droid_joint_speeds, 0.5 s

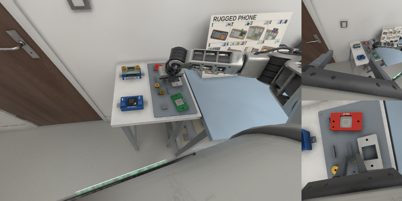R joints 61 50 -79 104 -132 73 66, 497 -234 890, 38 -6 -92, -15 -99 0, 26. L joints 39 110 32 118 -45 83 12, 259 258 1410, 71 -40 -58, -55 -83 -10, 110. Torso joints 469. Base. Head -17 56. Camera 108 -21 1330, 53 -17 -83, -30 -95 0

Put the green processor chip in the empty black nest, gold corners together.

[-0.03, -0.02, -0.01, -0.03, -0.03, -0.04, 0.01, 0.89, 0.00, 0.00, 0.00, 0.00, 0.00, 0.00, 0.00, 0.00, 0.000, 0.000, 0.000, 0.000, 0.00, 0.00]
